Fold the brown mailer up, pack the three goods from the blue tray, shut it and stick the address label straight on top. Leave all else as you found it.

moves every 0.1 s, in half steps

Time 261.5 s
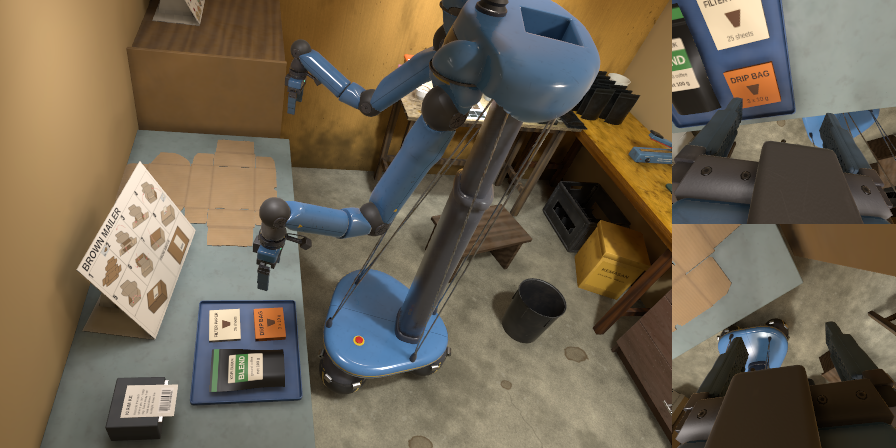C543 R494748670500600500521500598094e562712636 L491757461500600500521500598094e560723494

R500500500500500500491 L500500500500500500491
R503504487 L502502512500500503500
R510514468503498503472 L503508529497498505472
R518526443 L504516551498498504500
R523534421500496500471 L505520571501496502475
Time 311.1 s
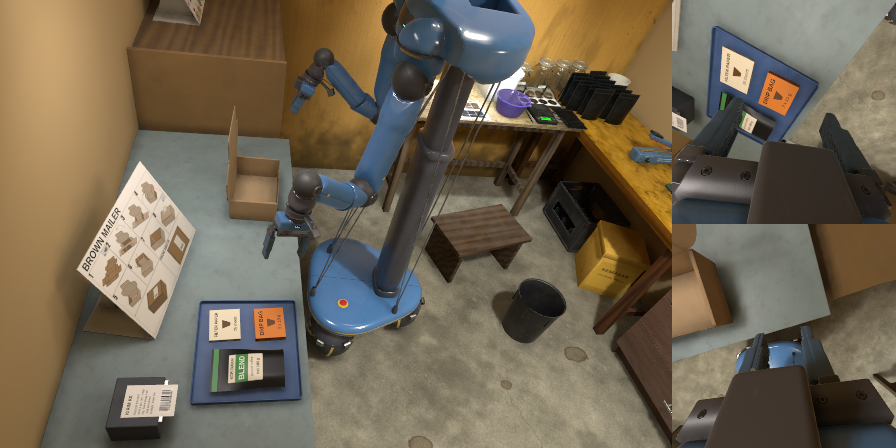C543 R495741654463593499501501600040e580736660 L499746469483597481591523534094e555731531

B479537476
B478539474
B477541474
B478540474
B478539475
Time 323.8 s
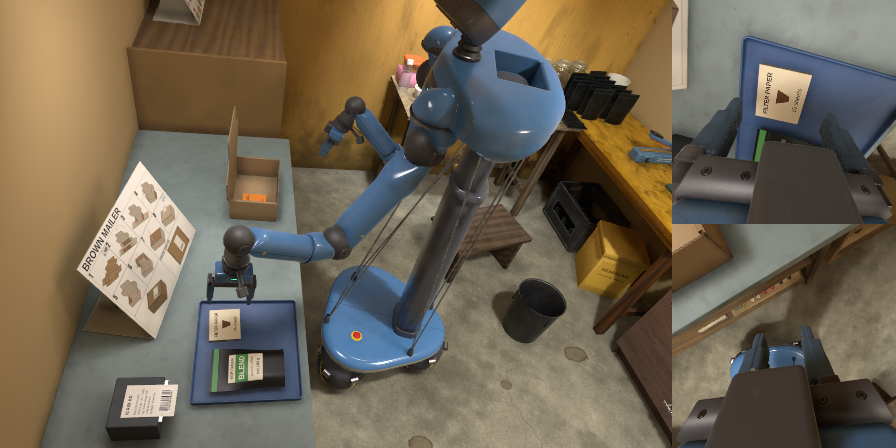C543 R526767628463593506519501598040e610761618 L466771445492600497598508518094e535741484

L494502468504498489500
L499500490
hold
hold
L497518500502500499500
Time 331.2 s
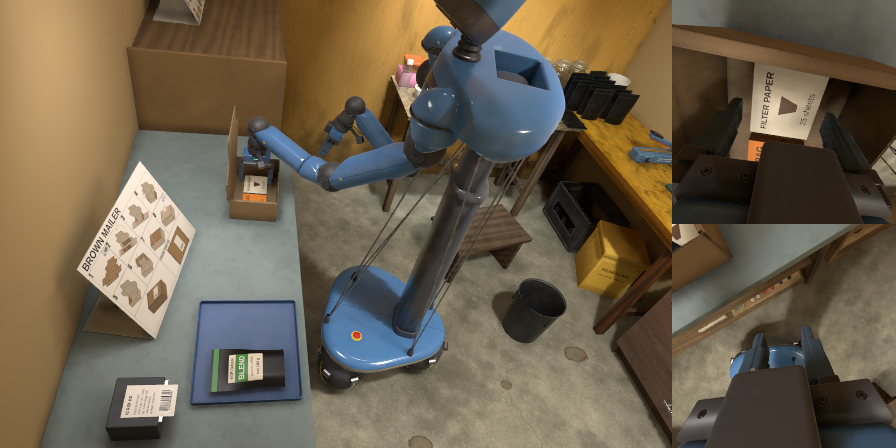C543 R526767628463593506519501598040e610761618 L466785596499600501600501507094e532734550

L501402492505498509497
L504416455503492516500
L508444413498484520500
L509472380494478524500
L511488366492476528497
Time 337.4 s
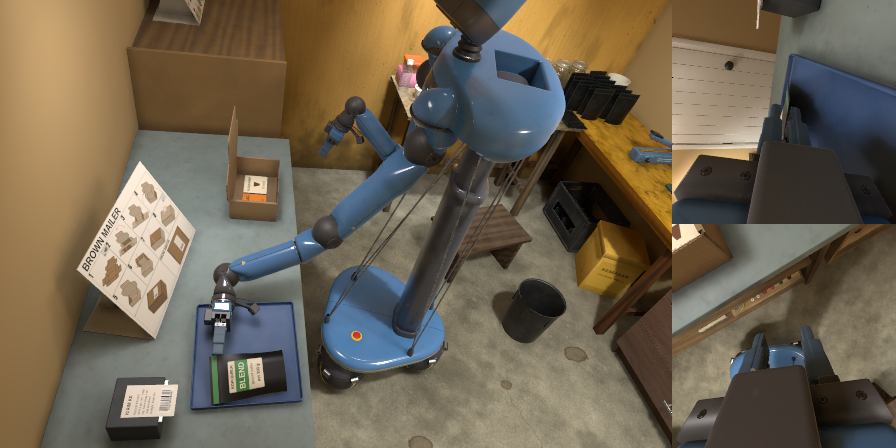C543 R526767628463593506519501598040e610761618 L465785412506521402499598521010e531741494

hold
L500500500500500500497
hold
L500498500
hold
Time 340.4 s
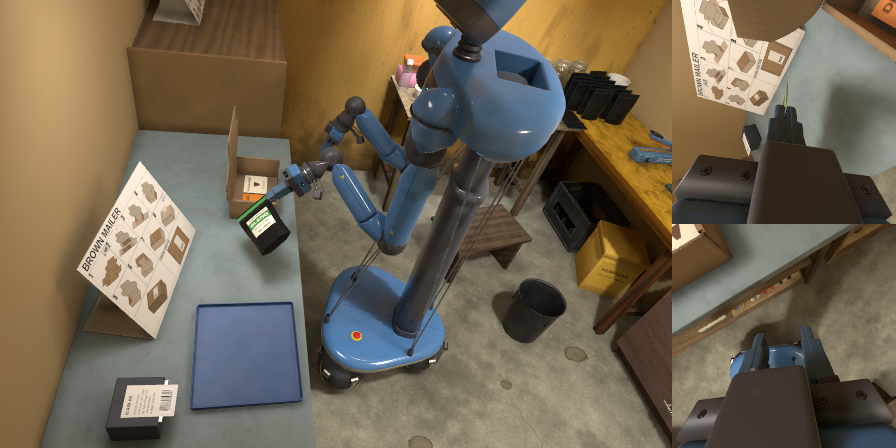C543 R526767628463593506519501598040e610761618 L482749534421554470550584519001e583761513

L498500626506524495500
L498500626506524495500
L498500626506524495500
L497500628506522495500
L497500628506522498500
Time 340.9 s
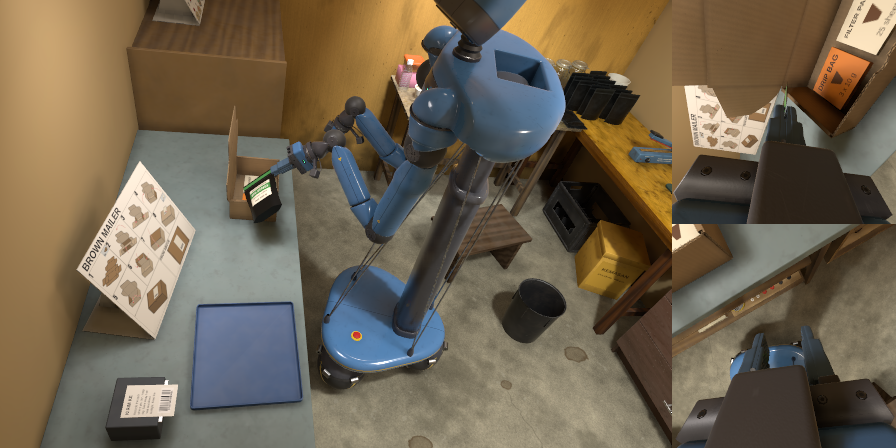C543 R526767628463593506519501598040e610761618 L482749568420559490558581512001e574760525

L497500628506522498500
L495502622505520496500
L494500612505516496500
L495500590504512499500
L495500566503508500500
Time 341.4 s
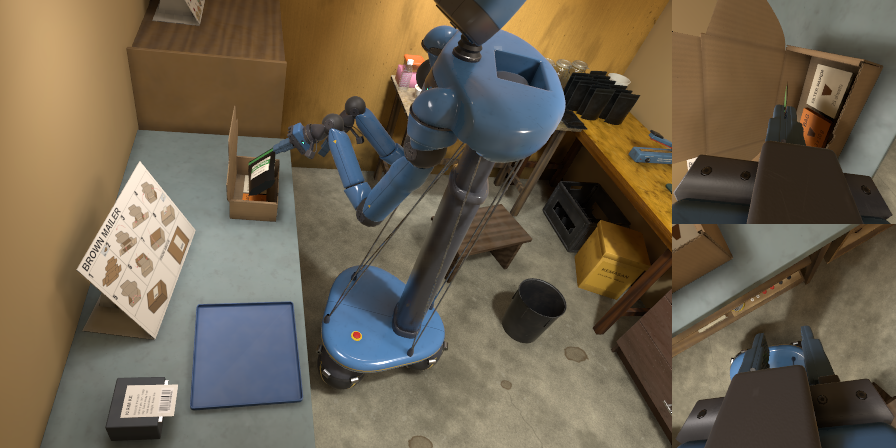C543 R526767628463593506519501598040e610761618 L481749598421561506561579506001e567756538

L497500534502506499500
hold
L500498500
hold
L497500500
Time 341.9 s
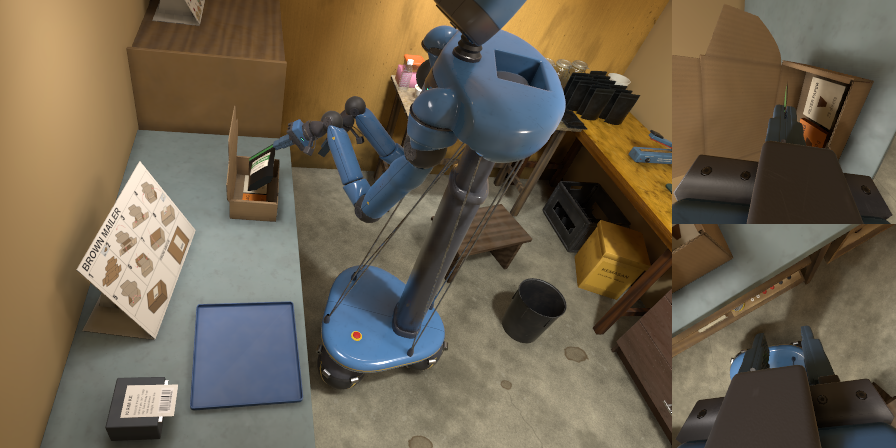C543 R526767628463593506519501598040e610761618 L481750603421561509562579505001e566755540

L484514500
L472532497
L463556497498500501500
L461574496
L472580497499500506500
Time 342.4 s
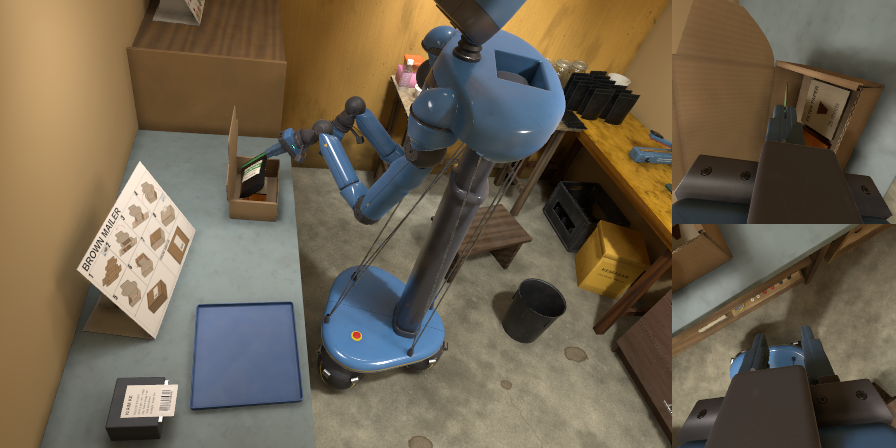C543 R526767628463593506519501598040e610761618 L473761602421561509561579504001e565755538

L486572499499500511500
L497558500497500513500
L503540500499500511513
L500522500
L496508501500500500525
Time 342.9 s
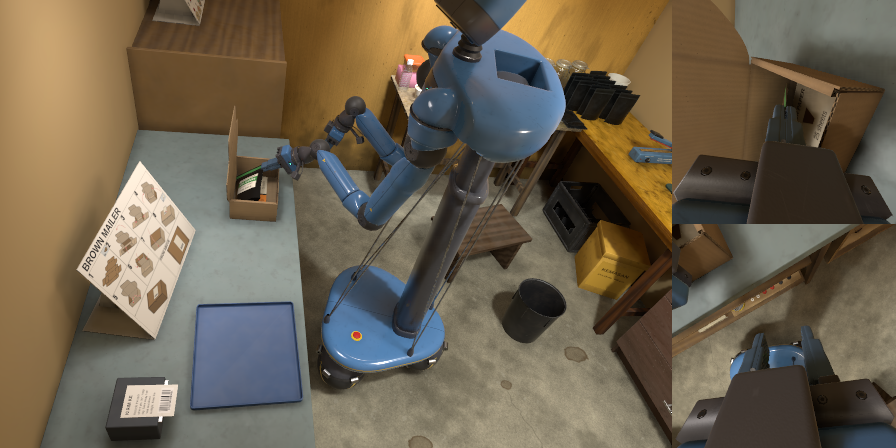C543 R526767628463593506519501598040e610761618 L471775602416554509554584504001e568757534

L492502499501498494500
L492502499500498487532
L493506501501500476500
L496514501503500469528
L499516498503500466500
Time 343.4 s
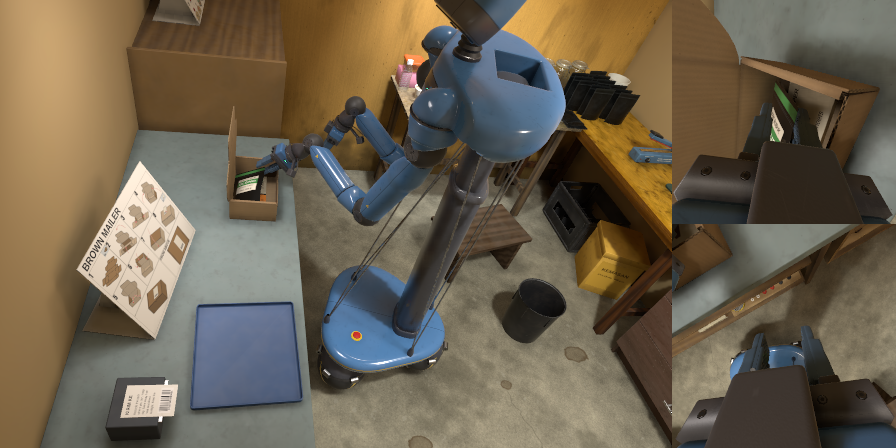C543 R526767628463593506519501598040e610761618 L469777602426567509567574505035e563755538

L504516499503500466500
L506516501502500465500
L508520501502502465500
L510520499502500465500
L510520499503500463500
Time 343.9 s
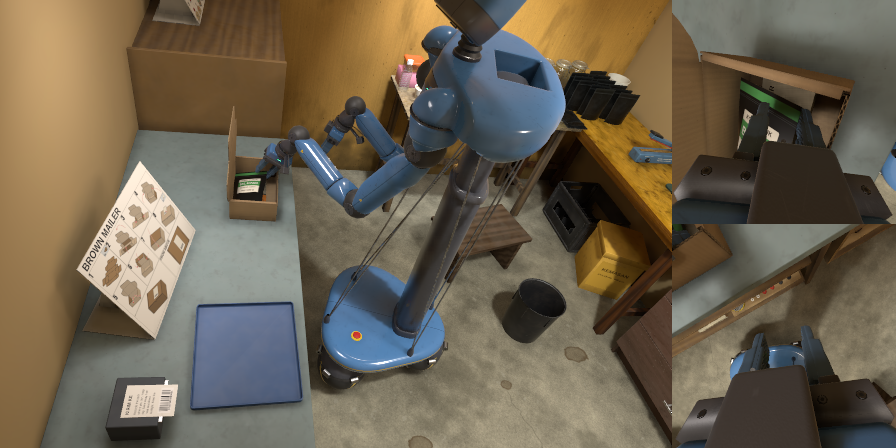C543 R526767628463593506519501598040e610761618 L471782602452587510588548506035e555751542

L510516499503500463500
L510514499502500465500
L509508498502500467500
L506504498503500472500
L504502499502500483500
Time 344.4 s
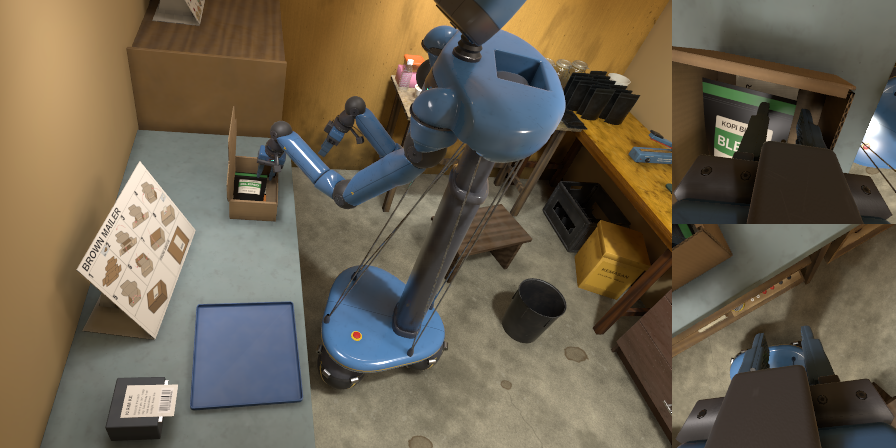C543 R526767628463593506519501598040e610761618 L473786602481597513598518507035e545745545

L503500500
hold
L500498500
L500496500
R500500503 L504486499
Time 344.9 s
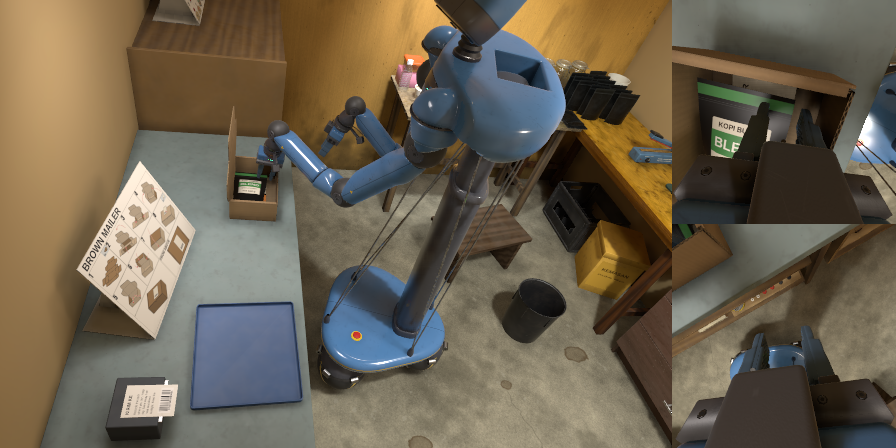C543 R526767628463593506519501598040e610761618 L474785602484598513599516507035e544745545

R499500506501500502500 L509470495
R499500508 L508452488
R501498510 L508438478
R499498511 L513438456503496503500
R499500511 L520448431505490506500
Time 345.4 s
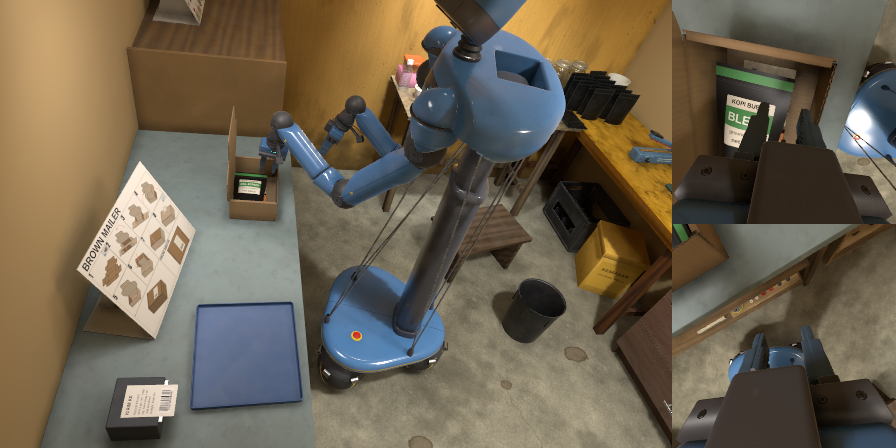C543 R526767631462592506519501598040e610761618 L476772596482597514598517508035e545746543

R499500511 L530466408509476505500
R499498514 L536482390511462504503
R499498514 L539492384514450504500
R497498515502500499500 L540496383517442504500
R497498515 L540498383517438502500
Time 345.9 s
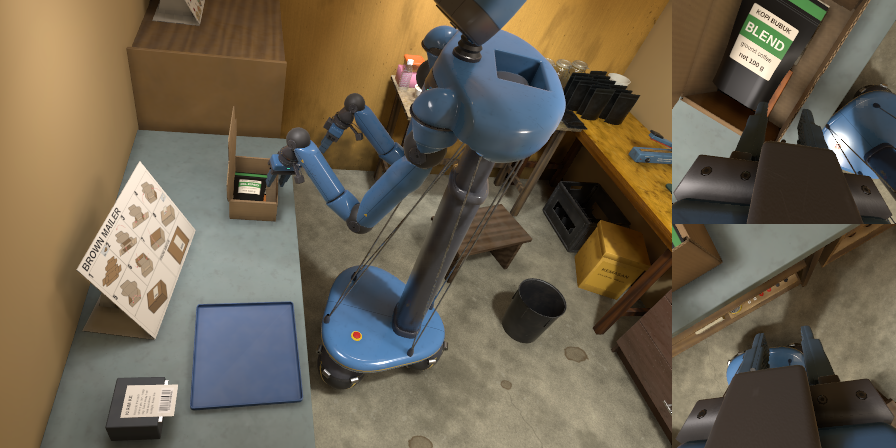C543 R525767634463593507519501598040e609761618 L486767568471594517587518546038e560757526

R499500514 L539500384514434498500
R500500513 L539500384514432498500
R499500511 L542500385517432499500
R498500510503500500500 L540500389516434497500
R499500508 L535502395513438497503
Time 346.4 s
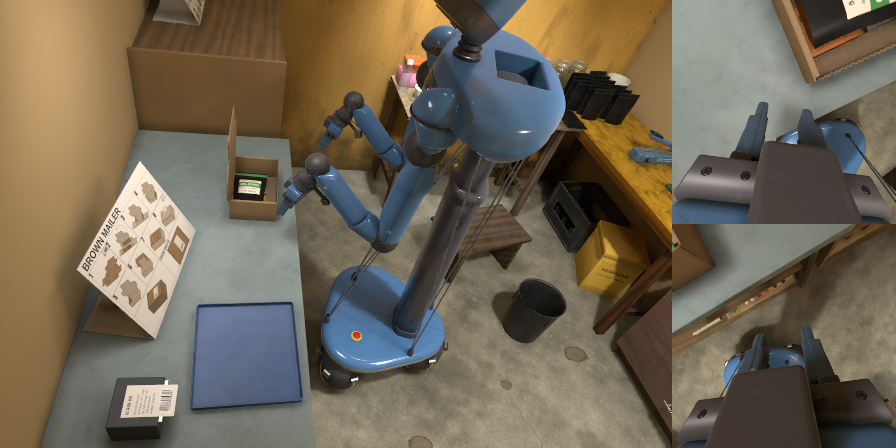C543 R524767638463593508519500598040e608761618 L497766537464592511544506590038e579761514

R501500507501500502500 L527502417509452498500
R499500506 L519502442506468501500
R500500503501500502500 L510500468503482500500
hold
hold
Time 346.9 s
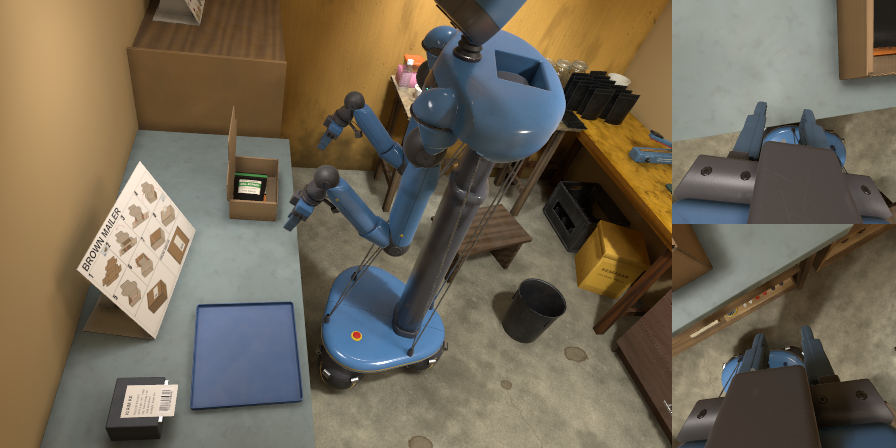C543 R524767639462592509519499598040e608761618 L502766523462592507519501598041e587761512

L500502500
R500498500
hold
hold
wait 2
B500500501
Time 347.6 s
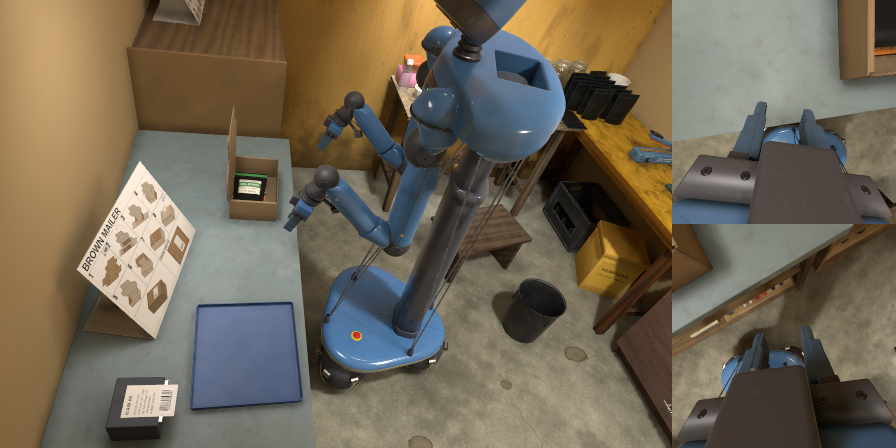C543 R524766639462592509519499598040e608761618 L501766523462592506519501598041e587761512

B497501510
B492503527
B487506544
L505498496501500502500 B483507555
B482507560
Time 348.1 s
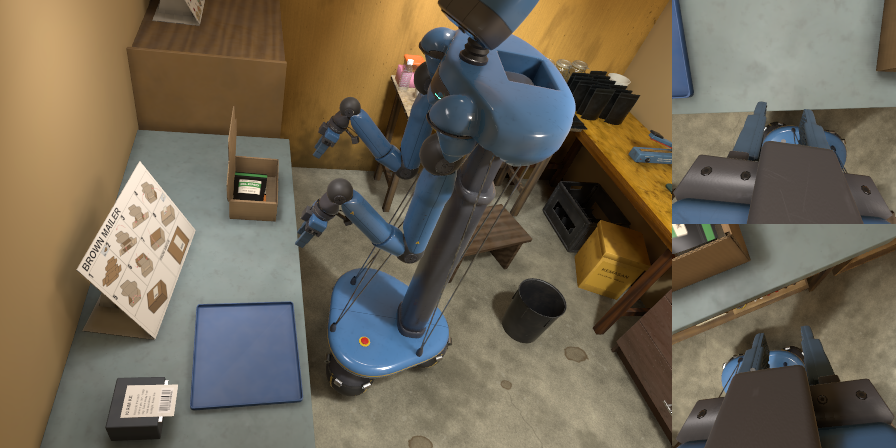C543 R520767622461592503505499600040e606761614 L514767504461592501505501600041e598761506

B483506556
B487505546
B492503530
hold
hold
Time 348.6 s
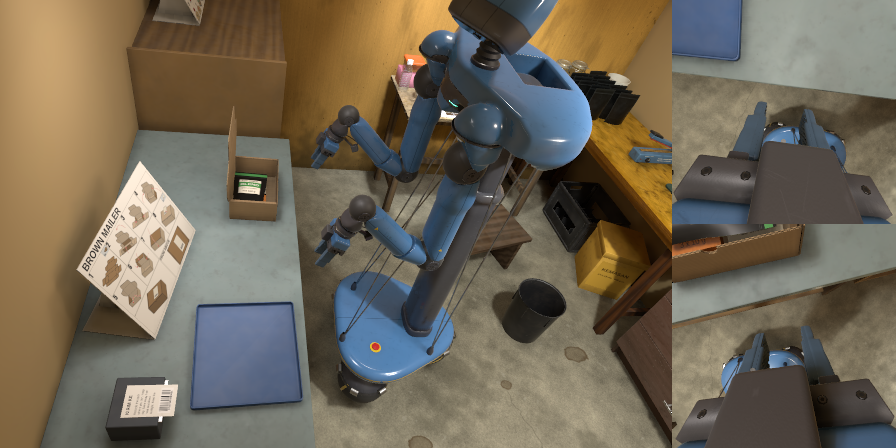C543 R518766607461592498493499600040e604761608 L526766490461592497493501600041e612761501

R497502503
hold
hold
R500496500501498502500 L500496503500502500500
R491488511501484507500 L487486519499518506500
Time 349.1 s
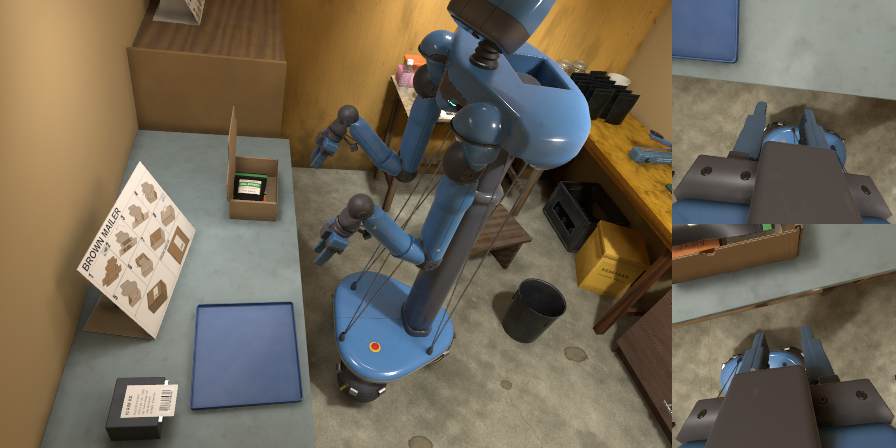C543 R517766608460592498491498600040e604761609 L525766491461592497495501600041e611761501

R477478522502468512500 L471474540496538511500
R459464532505450519500 L452458564494558515500
R443450537508434525500 L436446579494570518500
R428442542512426527500 L424444587494574521500
R415440542515424527500 L417444588494572521500
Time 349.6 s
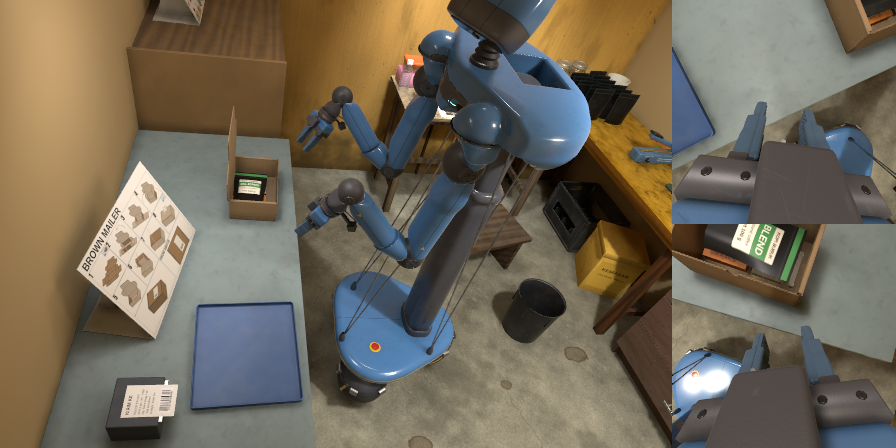C543 R503754617449583478441485579040e591760612 L509753510451585519551510585041e597760501

R407440536516428528500 L413444586494564518500
R405438530518434531503 L411444584494558515503
R403440524519440526500 L410444583495554512500
R400442521519444520505 L408446580495552509504
R395452515517448514500 L400452570495550507500
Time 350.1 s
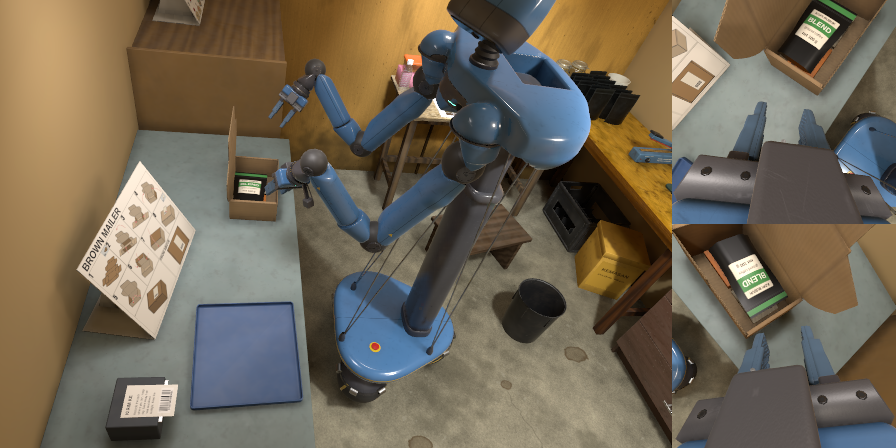C543 R476738625450576459414459529045e561750625 L484739533457581540586522547043e567751504

R391464510515452508500 L390460555493550504500
R395480502510458497500 L388476531493546501500
R402494495505464488500 L391490507496542501500
R423502492503474485500 L410500495496532501500
R444504492503482485500 L434502493497522500500
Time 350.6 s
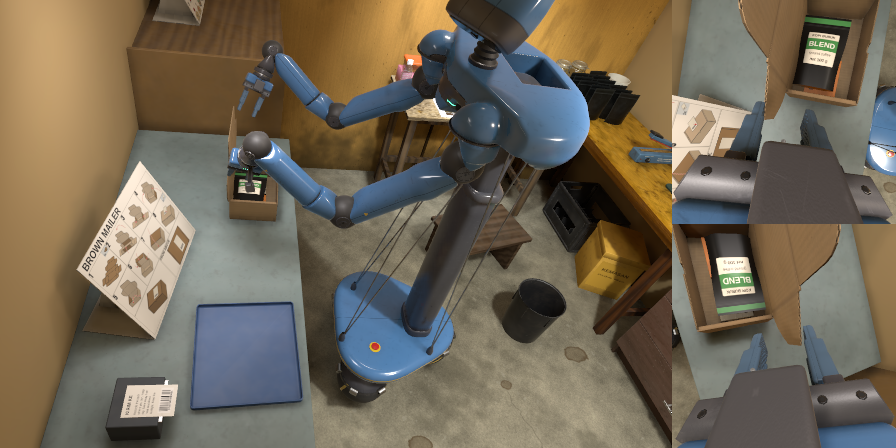C543 R450734624472581449407464495045e535728632 L457735538474584548597524509045e540730506

R471504496501492489500 L464502494
R492502499 L488500495498502501500
hold
hold
hold
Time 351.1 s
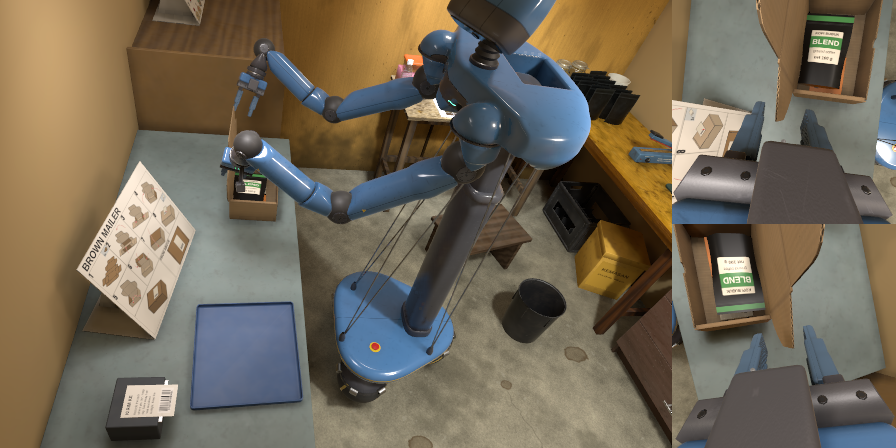C543 R448735624475582449406467493045e530722632 L454735538476584548597524506045e537726505

hold
L497502500
L497500500
hold
hold
hold
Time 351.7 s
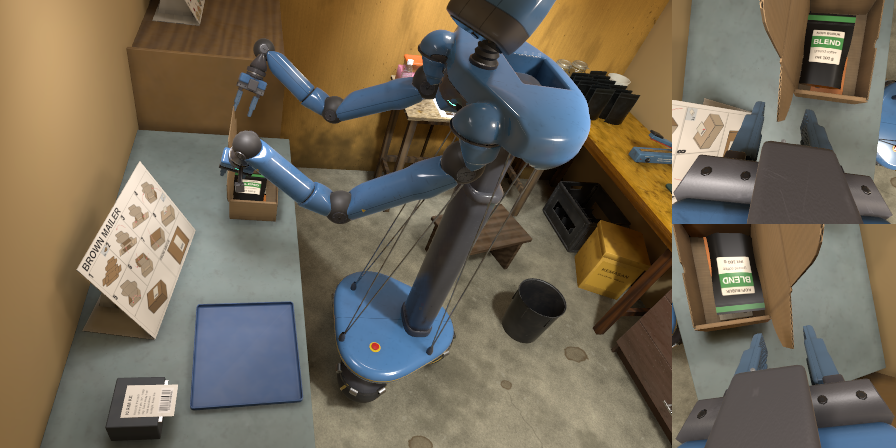C543 R448735624475583449406468493045e530722632 L453735538475584548597524507045e537726505

R496504498502498493500 L497506500503498487500
R490510498503498487497 L493514498504498476497
R487516497502500477500 L492522496502498475500
R487522497502500467500 L493526498501498476500
R487522497501498463488 L494526499501498479500
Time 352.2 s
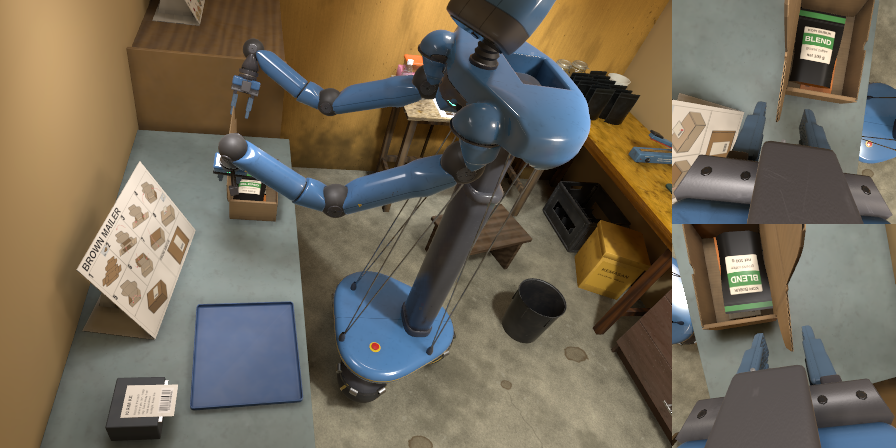C543 R445738624490586450402484492042e524712631 L452739537490586550599506509042e532719505

R495528497500498472500 L496528501501500486490
R499536496500500482494 L500532503501500494484
R503534497 L501526502
R502520499500500497474 L501516502498500501474
R500512500 L501508502
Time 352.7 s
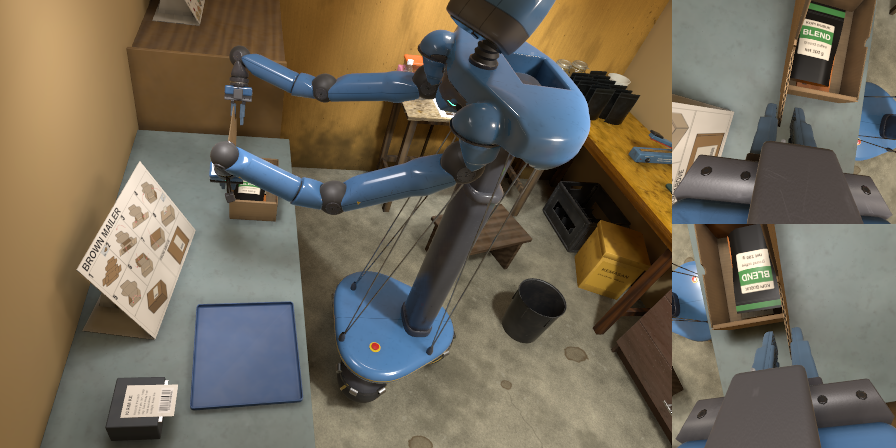C543 R445746623505586450400500491013e519701631 L451746538496587550600500509012e531717505

R500502500
hold
hold
hold
R508502501500516500500 L508502501500484500500
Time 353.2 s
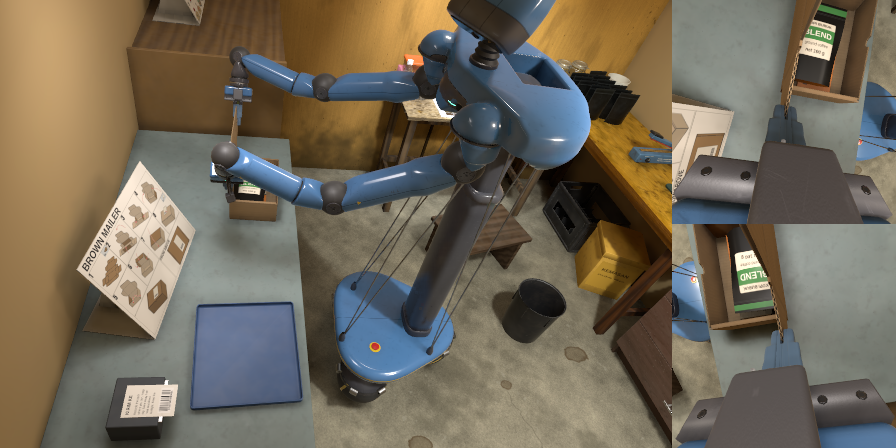C543 R444747623504586450400500491002e519701631 L451747538495587550600500509002e531717505

R518502500501532502500 L518502503501468502500
R526502499500544503500 L525502505500456503500
R530504496500552503500 L529502510501448504500
R532504492500556503500 L530502511503442503500
R534504487497564503500 L530504517503436503500
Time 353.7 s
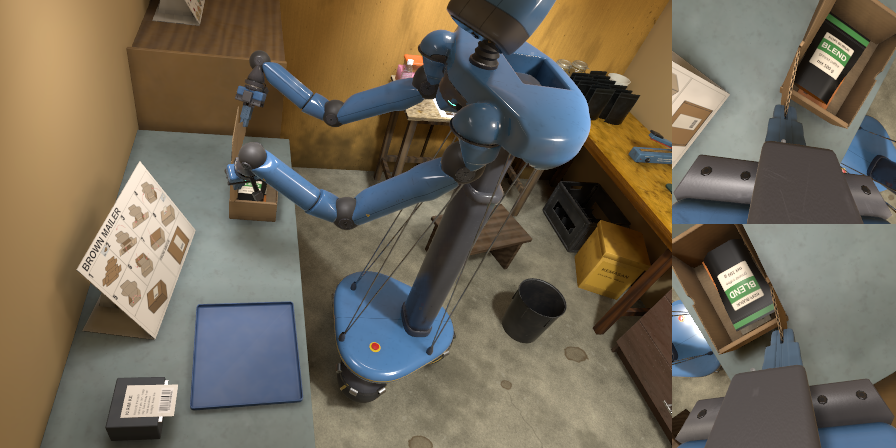C543 R451747622481586452405497532002e533727629 L458747540473586544587503549002e544734507

R536506481497576503500 L530504524504426505500
R539508472495586504500 L534506531504416505500
R539508465494592505500 L532506538505408506500
R534510459491594508500 L526508544508404509500
R528514456488592510500 L520510546510406512500
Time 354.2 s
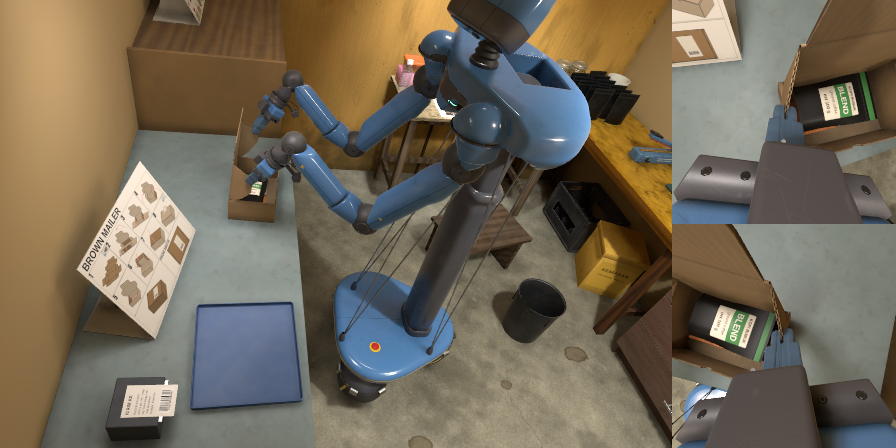C543 R461748615445581479460496591002e556748616 L466748549443581512524503597002e561746519

R528520459484582518500 L519516541509416521500
R532534473485550536500 L527530527508448538500
R539546491487520550500 L537540513503478550500
R540550498490506553500 L542544507498494554500
R533552502491502549500 L534546503495498551500
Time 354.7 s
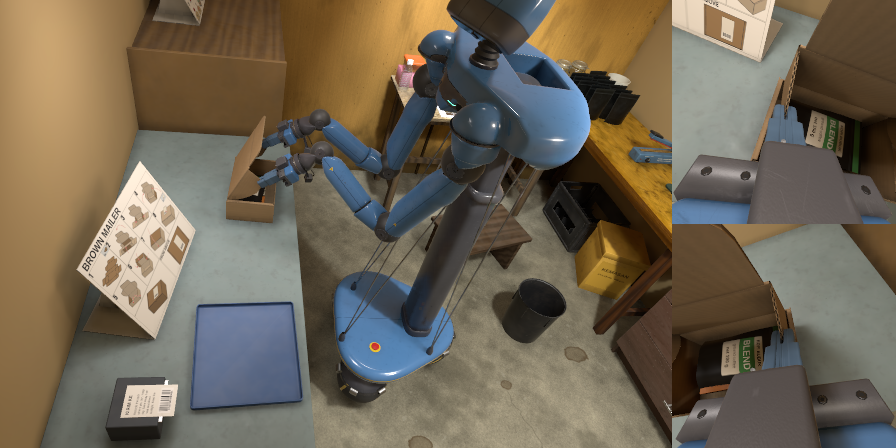C543 R470756609415552498500504600002e592761609 L474757555416553487482495598002e583756519

R527552501494500549500 L525548502495500551500
R521550501495498544500 L518546500494502546500
R516542500498498535500 L513538500492502538500
R510528502499498521500 L507524502495502522500
R505514503 L503508503498502510500
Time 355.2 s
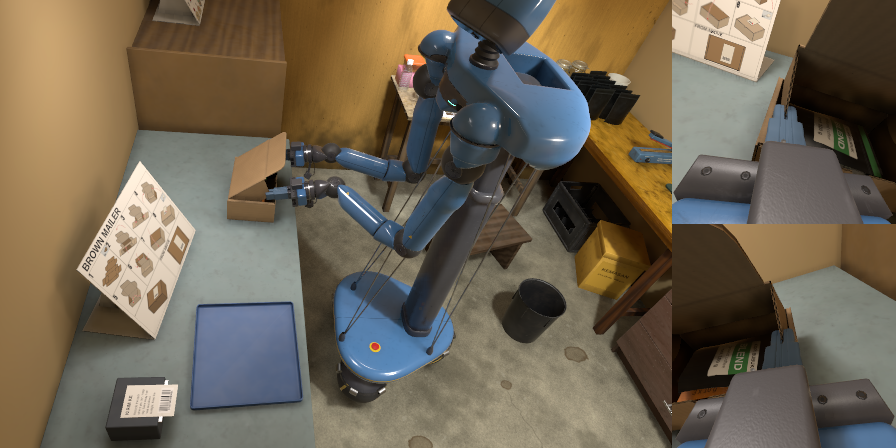C543 R475767610402517496497506600002e613760608 L479767555402518487486493599002e597760511

R501504502499500498500
hold
hold
L500498500498498501524
hold
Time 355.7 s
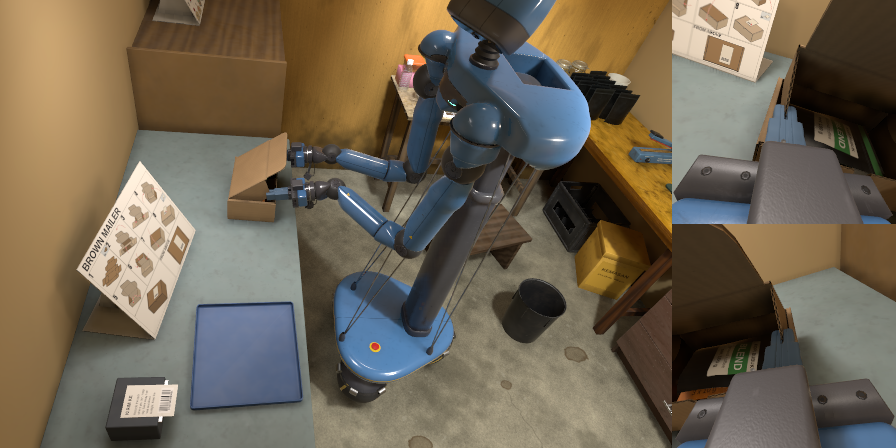C543 R475767610401516496497506600002e613760608 L480767555402518487486493599002e597760511

hold
L497500500500500500500
hold
R501504502 L500500500
hold
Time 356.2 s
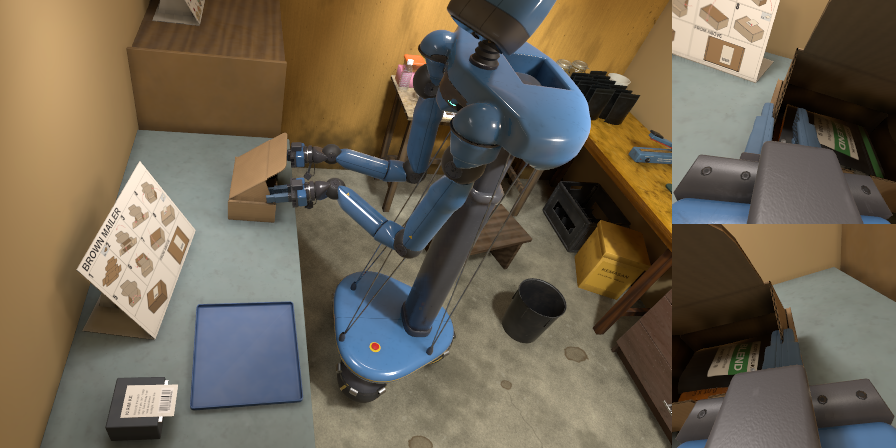C543 R475767610401517496497506600002e613760608 L480767555402517487486493599026e597760511

L520496502
L548492502500500500503
L565486490495504494500
L568480475489508483509
L555476460481516474500
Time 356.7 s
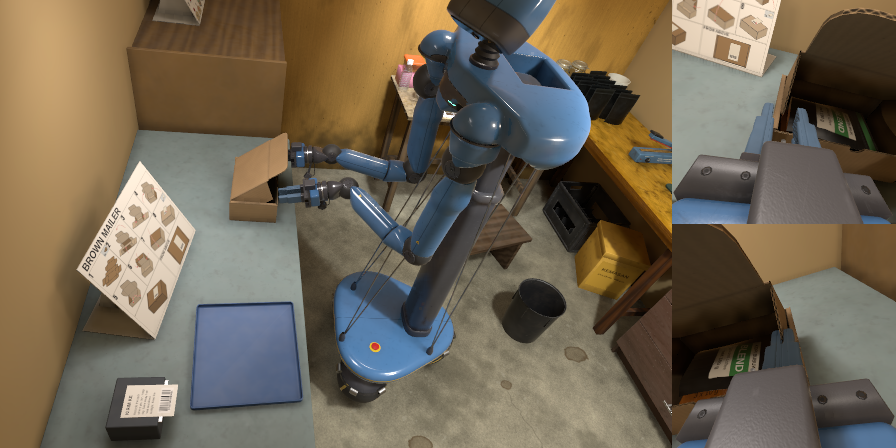C543 R475767610401516496497506600002e613760608 L492764553403523489488498599026e606761504

L537478454472524469516
L526476453464534470500
L520474455460540474511
L511458470455544477500
L503440487452546480500
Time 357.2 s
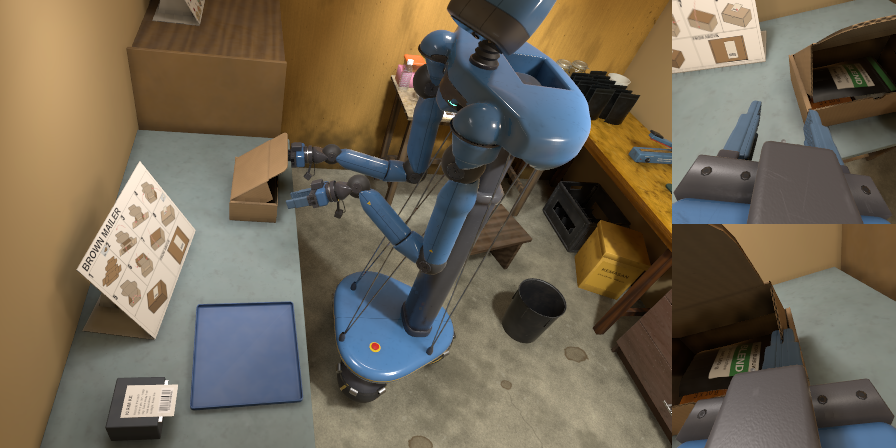C543 R475767610401516496497506600002e613760608 L500756541412547507523530593053e613761498

L492424499451546478510
L482412507451542473500
L472406516453542472500
L454416536450546474500
L439434561447546477500
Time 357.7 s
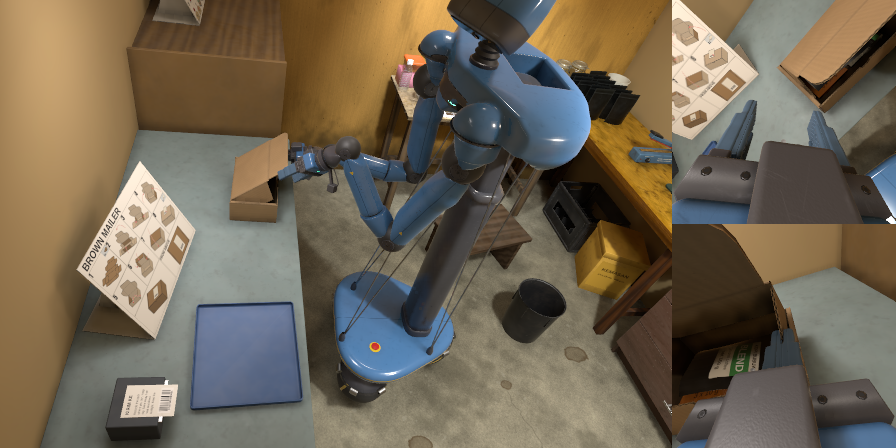C543 R476767610401516496497506600002e613760608 L493734545431571514566553553063e579755515

L434456586455540480500
L439476605466530484503
L451496613472522482500
L469508612478516480500
L482516591483510483500
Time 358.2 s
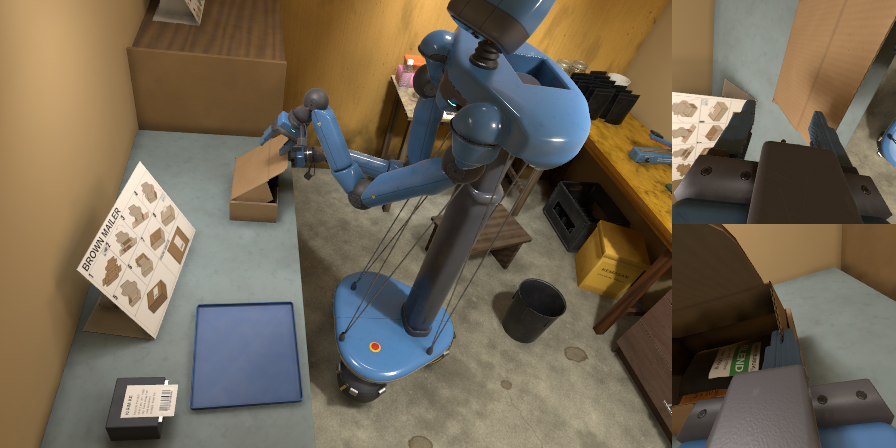C543 R476767610401516496497506600002e613760608 L479728572449586506586550515066e555734537

L492518562490504488500
L497514531495502494500
L499506508499500498500
hold
hold
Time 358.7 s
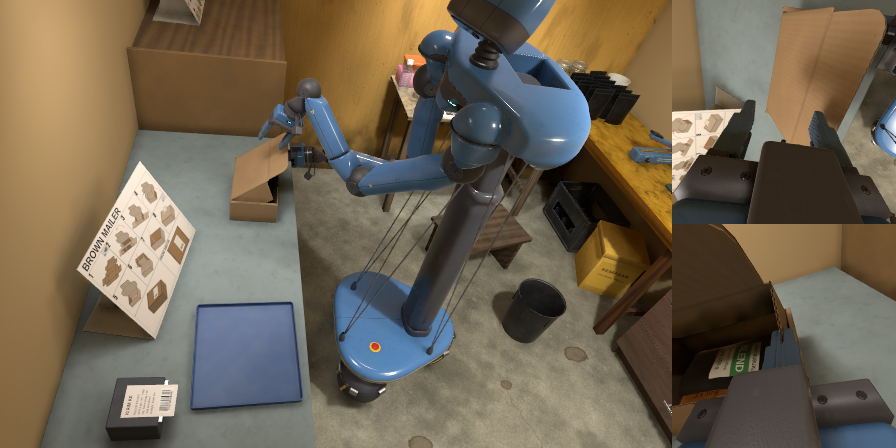C543 R476767610401516496497506600002e613760608 L478731580455589502589545510066e553730542

hold
hold
L498500501
L500500503
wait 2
L502502499
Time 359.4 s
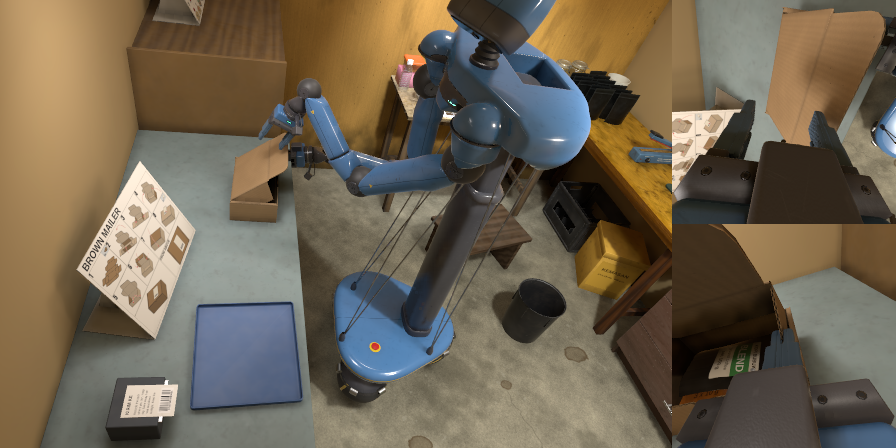C543 R476767610401516496497506600002e613760608 L478731581454589502589545510066e554730543

L509508492
L518518487500502500500
L525528492
L530538498
L525544502499500496500
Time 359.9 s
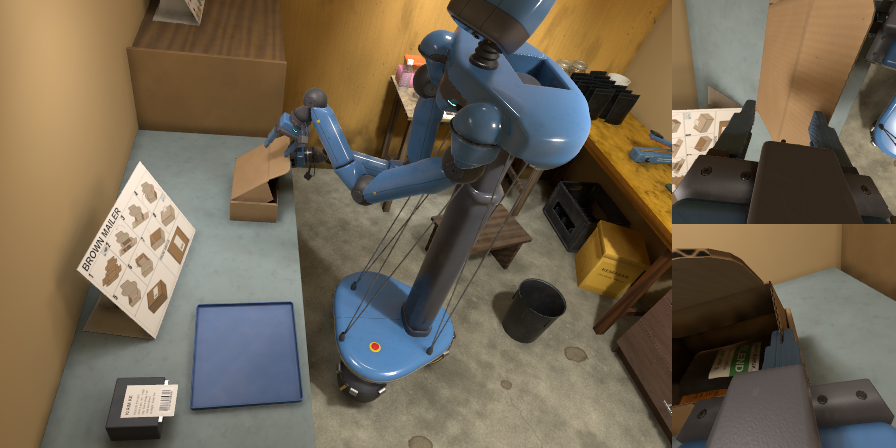C543 R476767610401516496497506600002e613760608 L484738579454589502589545510065e559736540

L520552502495500491500
L508556501494500490500
L499552498495500491500
L490540498495500494500
L487528497495500494500
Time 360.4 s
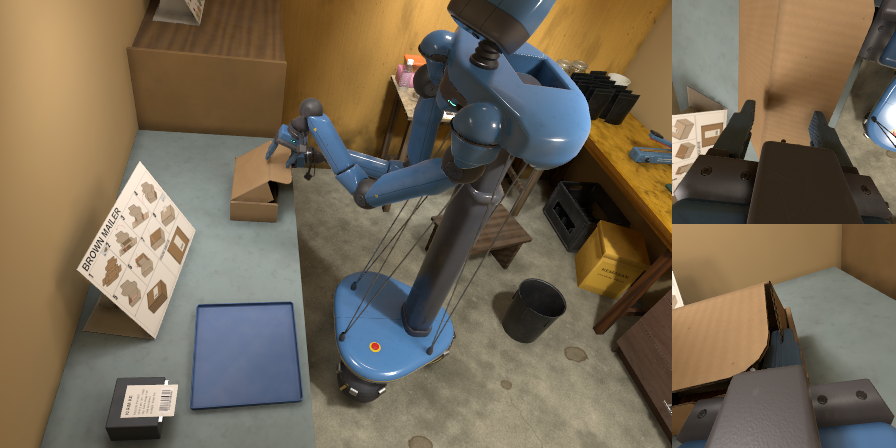C543 R476767610401516496497506600002e613760608 L485749579461592498592539508066e561738538

R498500501 L490516498496500495500
hold
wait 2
R500500500499500498524
hold
hold
